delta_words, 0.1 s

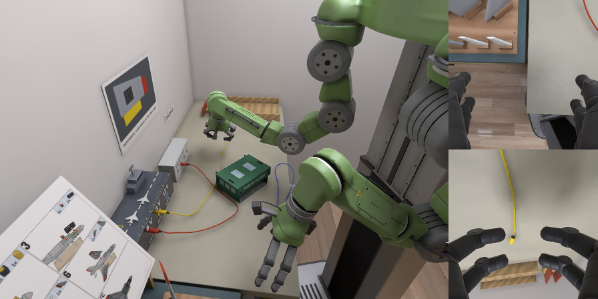R -35 633 1036, 0 87 49, -98 -10 18, 38, tips 19 -27 131, 18 27 131, -18 26 131, -18 -27 131. L 87 545 365, -35 94 0, 14 5 99, 126, tips 18 74 147, 18 -74 147, -18 -74 147, -18 74 147. Base. Camera 732, -1 57 82, 100 3 0

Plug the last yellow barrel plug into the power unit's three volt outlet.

R right 12 down 16 away 37 tipnear 12 cw 8 tipleft 2t500500500i500500500m500500500r500500500 L right 0 tipaway 0 B500500500
